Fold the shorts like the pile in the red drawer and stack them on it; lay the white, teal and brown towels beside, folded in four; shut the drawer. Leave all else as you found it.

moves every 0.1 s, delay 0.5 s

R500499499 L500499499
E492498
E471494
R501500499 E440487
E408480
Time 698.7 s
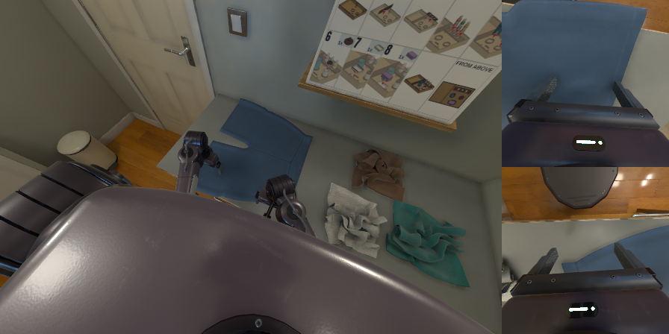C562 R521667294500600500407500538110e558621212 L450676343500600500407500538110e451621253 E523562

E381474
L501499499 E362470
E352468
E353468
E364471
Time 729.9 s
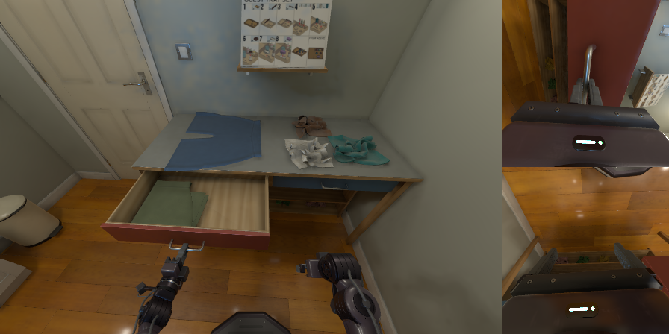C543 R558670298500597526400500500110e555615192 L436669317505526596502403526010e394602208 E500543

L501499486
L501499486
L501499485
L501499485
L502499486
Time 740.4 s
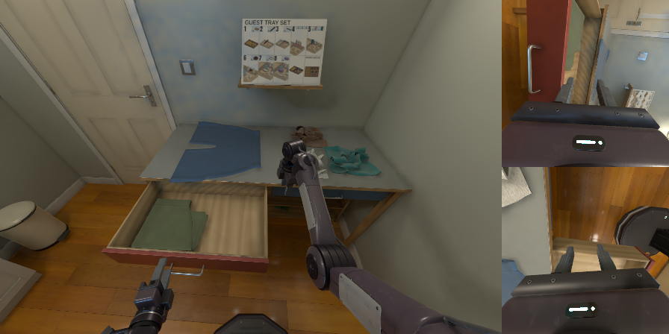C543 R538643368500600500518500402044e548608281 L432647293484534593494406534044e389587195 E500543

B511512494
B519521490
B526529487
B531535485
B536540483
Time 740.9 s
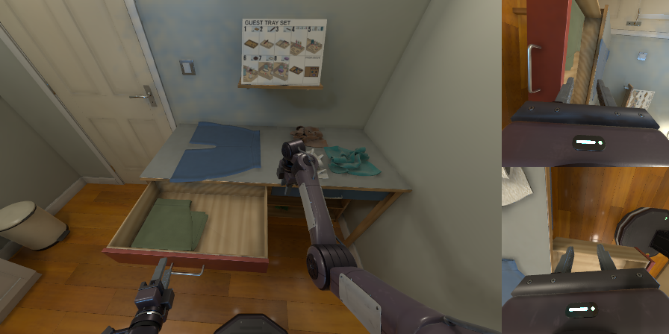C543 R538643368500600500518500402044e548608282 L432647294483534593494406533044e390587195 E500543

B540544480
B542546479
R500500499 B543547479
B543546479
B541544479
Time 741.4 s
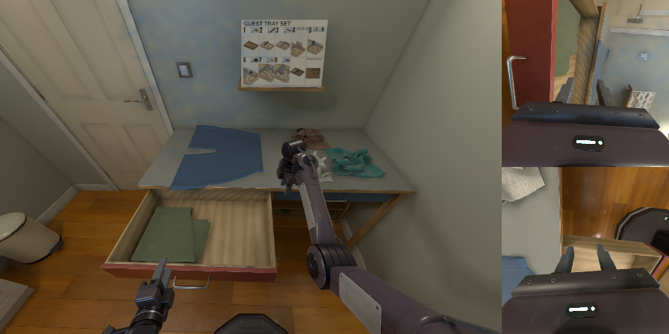C543 R537643369500600500518500402044e547608282 L432647294483534593494406533044e389587196 E500543

B538541481
B533537484
B527531486
B521523489
B514515493
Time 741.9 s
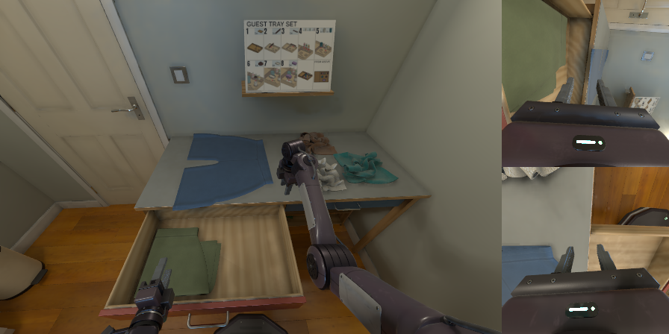C543 R538643369500600500518500402044e548608282 L432647294483534593494406534044e390587195 E500543

B506507497
hold
hold
L500499499
hold
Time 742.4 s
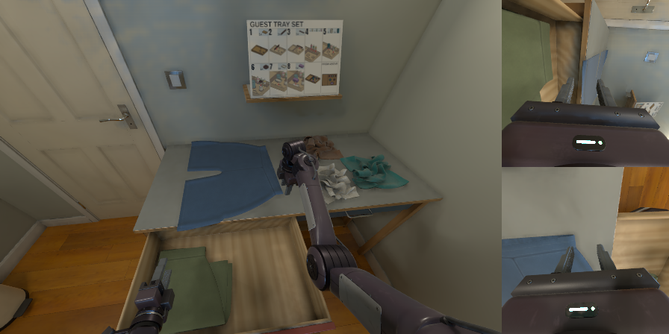C543 R538643368501600500518500402044e549609281 L433647293484534593493406534044e391587194 E500543

hold
hold
hold
hold
hold
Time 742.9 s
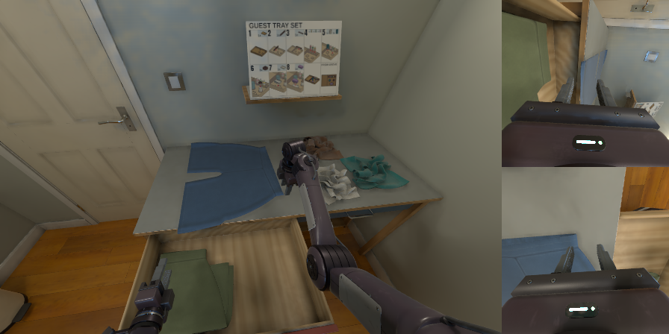C543 R538643368500600500518500402044e547609282 L432646294483534593494406533044e389587196 E500543

R500505502 L501504510
R499510505500500500503 L501509522501501500500
R498512507 L500511526
R498512507 L500510525
R499511505 L501509524501500501500
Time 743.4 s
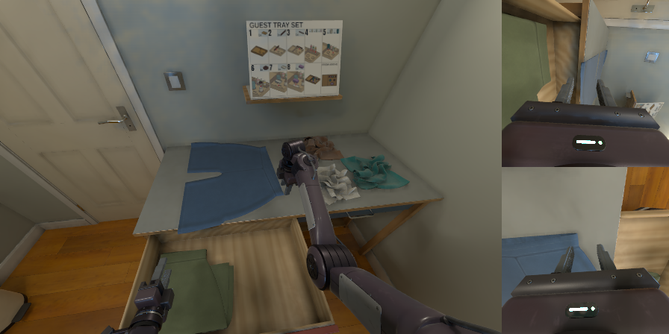C543 R538643368500600500518500402044e548608282 L432647294483534593494406533044e389587195 E500543

R499511505501499500504 L502510524
R499511505 L502510524501501500500
R498511506500500501500 L501510524
R498512506 L501510525501501500500
R499510505 L501509523
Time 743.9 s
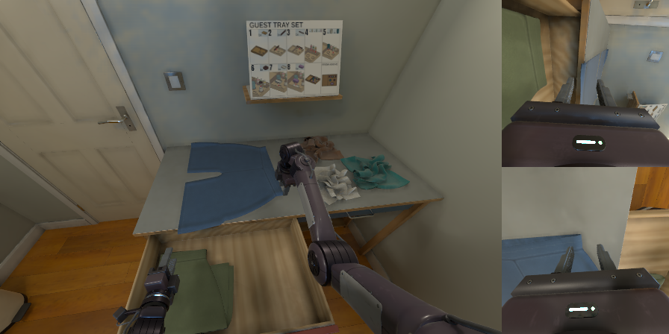C543 R537648371500600500518500402045e549607283 L432651304484533593494406533044e392594199 E500543

R500506502 L500505513
R500501500
L501499499
hold
hold
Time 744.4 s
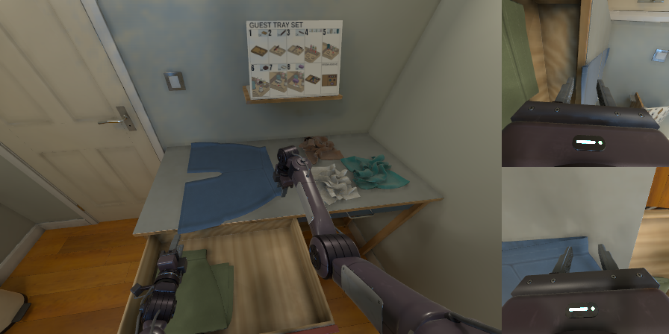C543 R535655375500600500519500402049e550604286 L432657319485531594495405531044e397603205 E500543

hold
hold
R501499498
hold
hold
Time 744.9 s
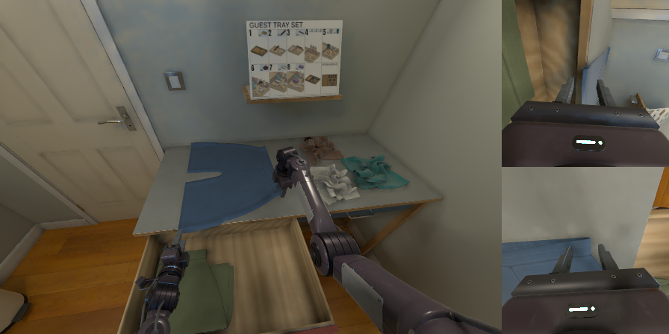C543 R535657376500600500518500402049e550604287 L432659322485531594495405531044e398605207 E500543

R501499499
hold
L500500501
R501501500500499500500 L499501506
R500503500 L498501510500500501497
R500503500 L498501511
R500502500 L498502511
R500502500 L498502510
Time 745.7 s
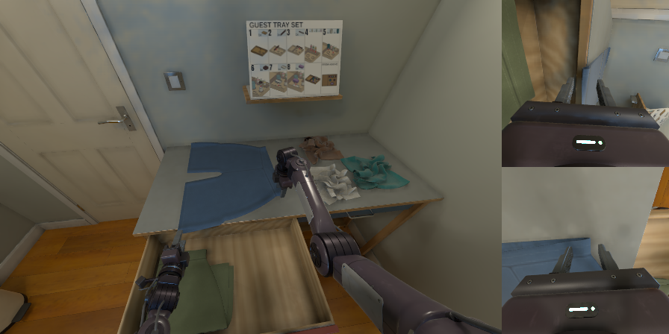C543 R535657376500600500519500402049e550604287 L432659322485531594495405531044e398605207 E500543

R500502500 L499501507
hold
L501499500
L501499499500501500460
hold
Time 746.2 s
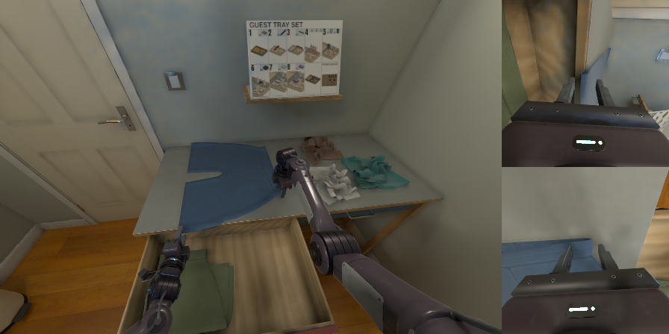C543 R535658376500600500519500402049e550603287 L431660328485531594496405531041e399607210 E500543

L501499499500500500500
hold
hold
hold
hold
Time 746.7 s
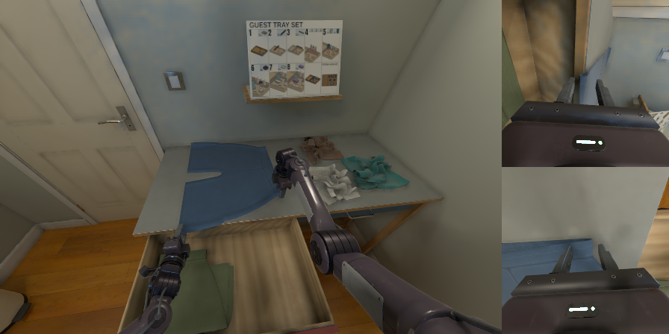C543 R535659377500600500519500402049e550603288 L430661330486531594496405531041e399607211 E500543

hold
hold
hold
hold
hold
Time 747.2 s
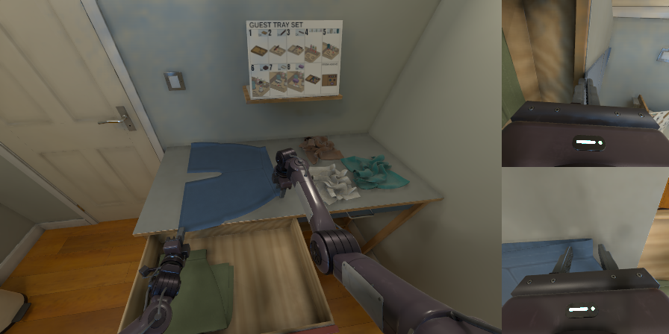C543 R535659377500600500519500402049e550603288 L431661330485531594496405531003e399607211 E500543

L500500498
hold
hold
L501500498
R501500499
hold
R501500499
hold
R500500499
R500501499
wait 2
R501500498
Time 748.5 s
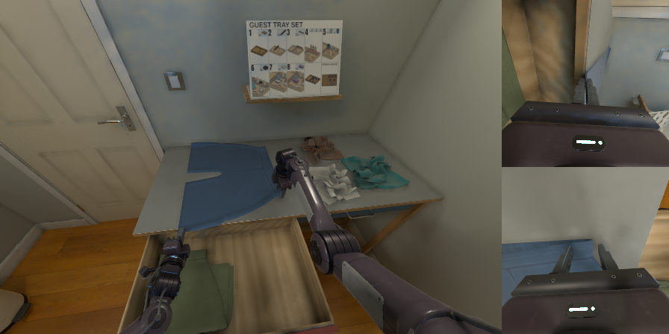C543 R535659377500600500519500402049e550603288 L430661330485531594496405530003e399607211 E500543

R501500498500500500494
R501501499
hold
hold
R501500498500500500494
R501501498
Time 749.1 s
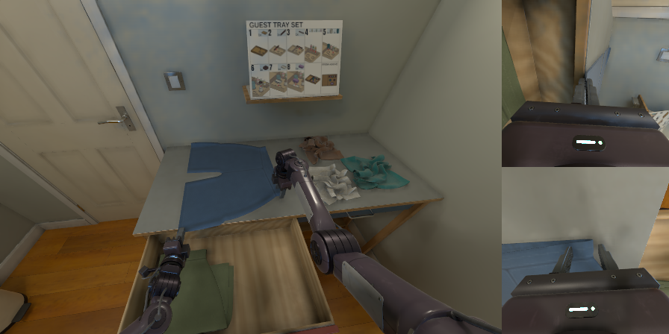C543 R535660377500600500519500402049e550603288 L430661330485531594496405530003e399607211 E500543

R500501498500500500494
hold
R501501498
hold
R501502498
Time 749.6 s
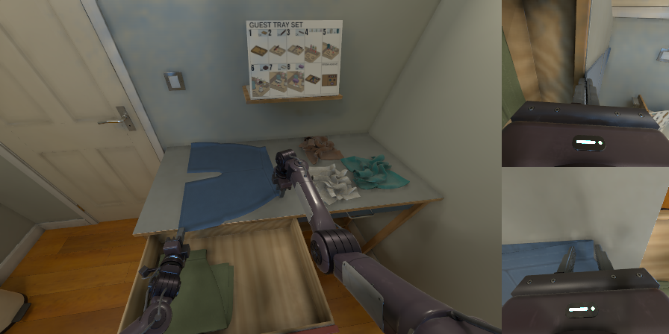C543 R535660377500600500519500402038e550603288 L430661330485531594496405530003e399607211 E500543

hold
hold
R501501498
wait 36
R501502498
hold
R501501498
hold
hold
hold
R501501498500500500490
R501501498500500500490
R501501498499500500490
hold
R501502498500500500503
hold
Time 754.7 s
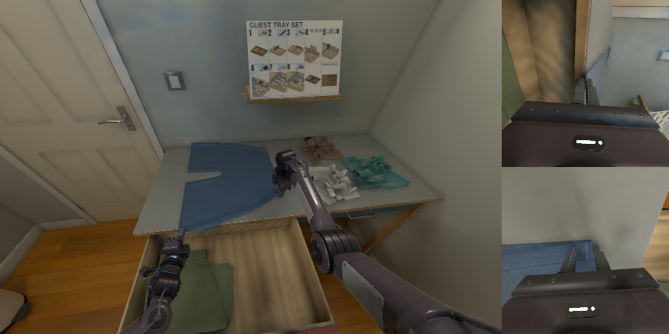C543 R535661377500600500519500402032e550603288 L430661330485531594496405530003e399607211 E500543

R501501498499500500495
hold
R501502498
R501502498500500500490
R501501498500500500490
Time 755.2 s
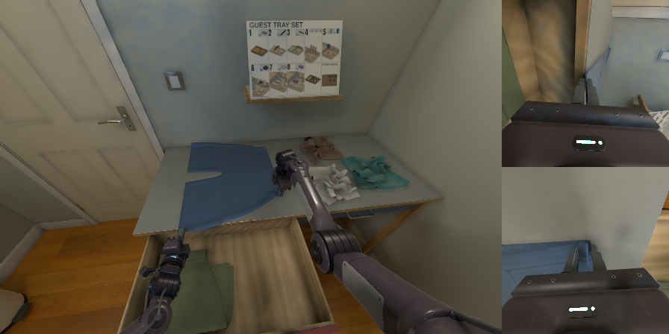C543 R535661377500600501519501402022e551603288 L431661330485531594496405530003e399607211 E500543

hold
R501502499500500500496
R501501499
R501501499500500500495
hold
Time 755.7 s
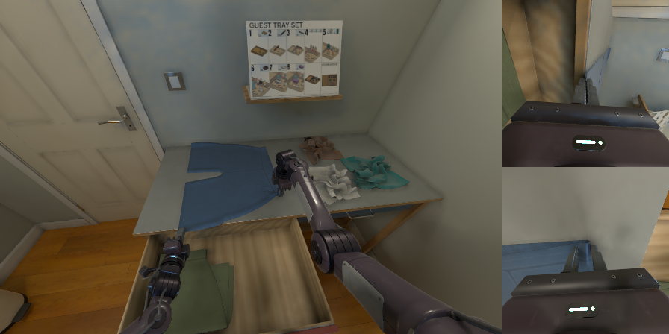C543 R535661377500600500519500402017e550602288 L430661330485531594496405530003e399607211 E500543

hold
R501500499
R501500499500500500495
hold
hold
hold
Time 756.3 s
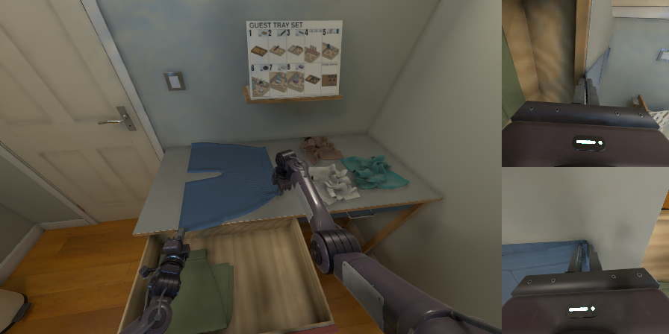C543 R535661377500600500520500402012e550603288 L431661330485531594496405530003e399607211 E500543

R501501499
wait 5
R501498497502500500500 L501498498
R502495495503500500500 L501496496
R502493495504500501500 L501494495
R502492494505501501500 L501493494
R503495489506501501500 L502495490500499500500
R504498484507500501500 L503497485
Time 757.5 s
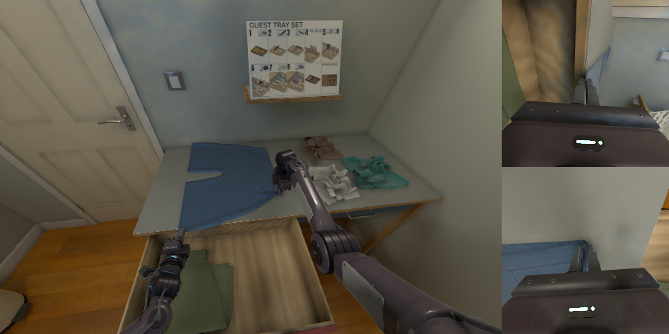C543 R535660377500600501520501402009e550603288 L431661330485531594496405530003e399607211 E500543

R505499482508500502500 L504498482500500500500
R504498482508500502500 L504498482
R504499482507500501500 L504498482499500500500
R504499482507500501500 L504498482
R504499482508500502500 L503498483
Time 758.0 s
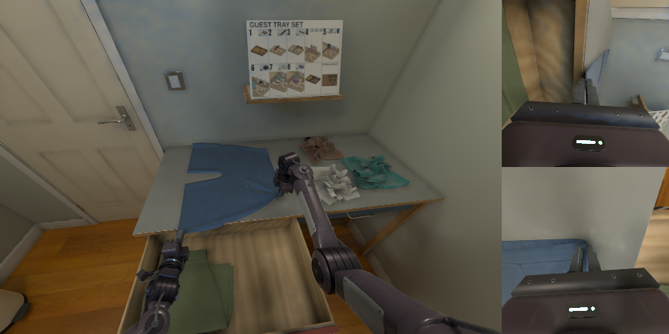C543 R535658372498599510519510402009e551610280 L431659326485532594495405531003e398606209 E500543

R505499483508500502500 L504498482500500500500
R505499483507500501500 L504498482
R504499482507500501500 L504498482499500500500
R504499482508500502500 L503498482
R504498483507500501500 L503498483
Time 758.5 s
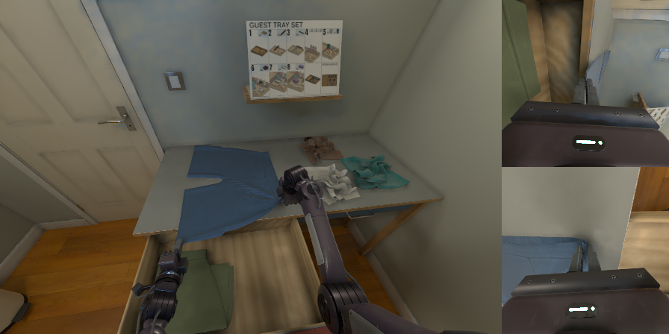C543 R537657363495597525518525405009e553620264 L433658316485533593495406533003e397602204 E500543

R503498490504500501500 L502498490
hold
R500500500500500500500
hold
hold
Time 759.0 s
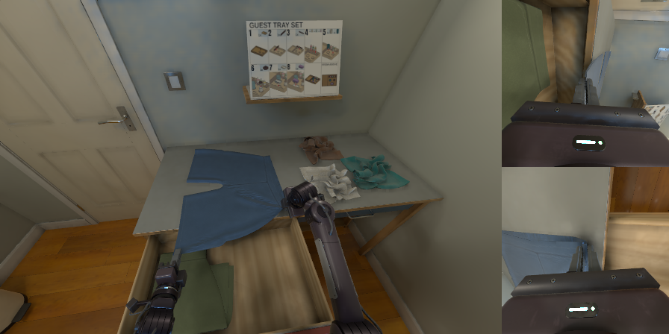C543 R539657354493592539517540410009e556626248 L435657307486534593495406534003e396599200 E500543

L501499498
hold
R501500499
hold
R502500498 L501499498
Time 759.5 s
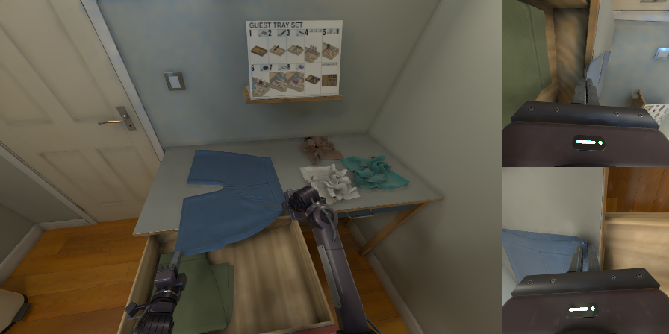C543 R539657352492591541517542411009e558626244 L435657306486534593495406534003e396598199 E500543

R506499492502500500500 L506499492499500500500
R510498487503500500500 L510498486
R513498484503500501500 L512497483499500500500
R513498485503500501495 L512498483
R512499485503500500500 L512498484499499500500e505501495
R512499486503500500500 L512498485
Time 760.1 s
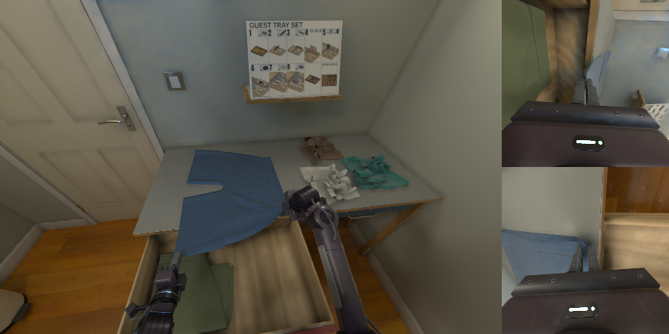C543 R540657352492591541517542411009e558626243 L436657305486534593495406534003e396598199 E500543

R512499485503500500500 L512498485499500500500
R512499485503500501500 L512498484
R512498485502500501500 L512498484499500500500
R512498485502500500500 L511498484
R511499485503500500500e492498482 L511498484499500499500
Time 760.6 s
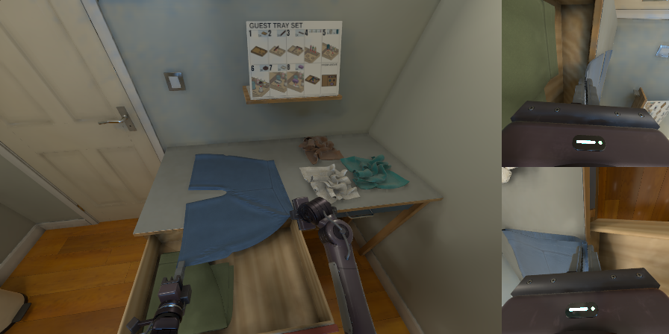C543 R546657344491588547517547414009e558627233 L442656297485537592494407536003e398598196 E500543

R512499485503500501500e489497482 L512498485
R512498485503500501500e489496485 L512498484499500500500
R512498485503500500500e489496485 L511498484
R512499485503500500500 L511499484499500500500
R511499487503500500500 L510499486499500500500
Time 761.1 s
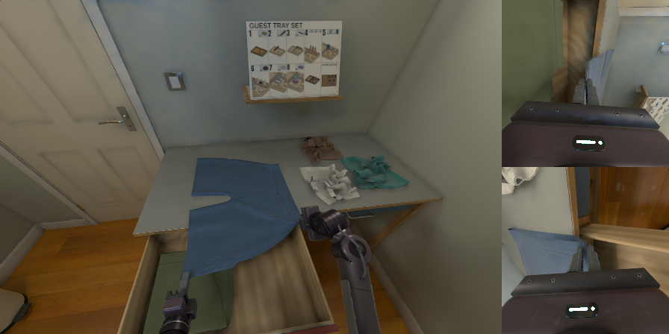C543 R552656336490586551517552416009e555626223 L448656289485538591494408538003e402597191 E500543

R506499492 L506498491
L502499497
hold
R500500500
hold
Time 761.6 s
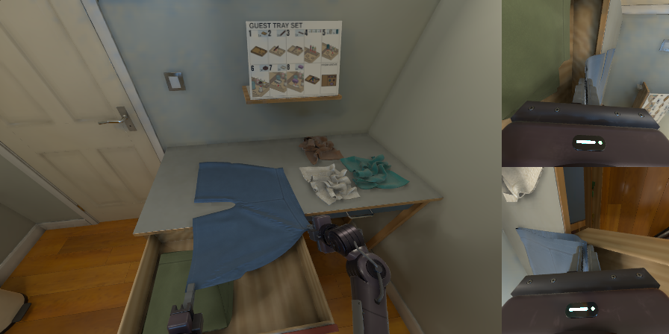C543 R558655329489582556516557419009e548624215 L455655281486541590494409540003e405597187 E500543

hold
hold
Re504500500
Re518501498
Re532502497
Re538500498
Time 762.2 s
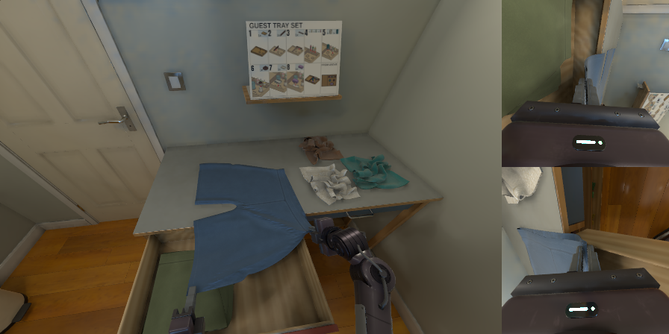C543 R559655328489582556516557420009e547623213 L456655279486541590494409540003e406596186 E500543

Re539498499
R501499500e540496500
Re541494501
Re541491502
Re541488504
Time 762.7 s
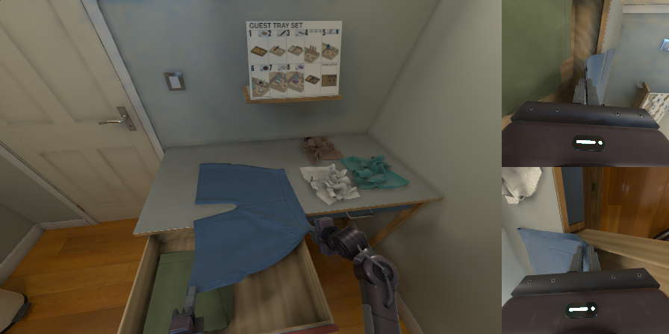C543 R559655327490582556516557420009e555624212 L456655280486541590494409540003e406596186 E500543

Re541486506
Re541484508
Re540482510
Re538480511
R500498500e536477513
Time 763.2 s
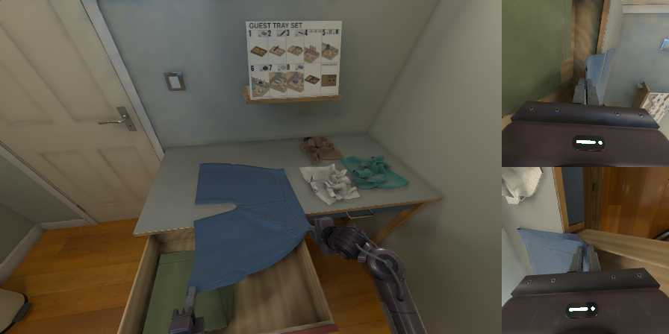C543 R559655328489582556516557420009e577621213 L456655279486541590494409540003e406596186 E500543

Re534476515
Re532475516
Re529474517
Re526473518
R499499500e523473519
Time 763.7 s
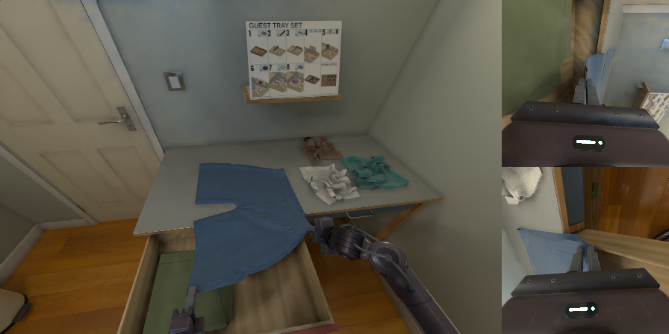C543 R559656327489582556516557420009e599612217 L456655280486541590494409540003e406596186 E500543

Re520474519
Re517475518
Re514476517
Re512478516
Re509481514
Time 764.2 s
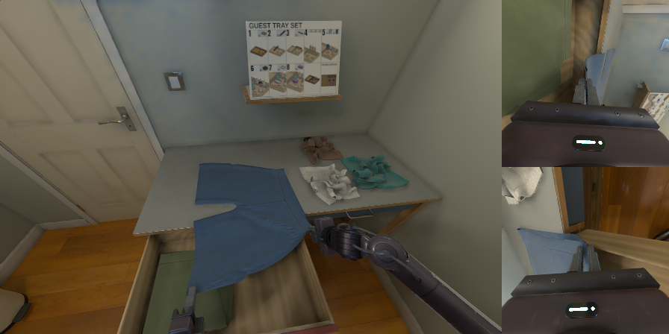C543 R559656328489582556516557420009e616597227 L456655279486541590494409540003e406596186 E500543

Re507483513
Re506484512
Re505485511
Re504487510
Re503489509
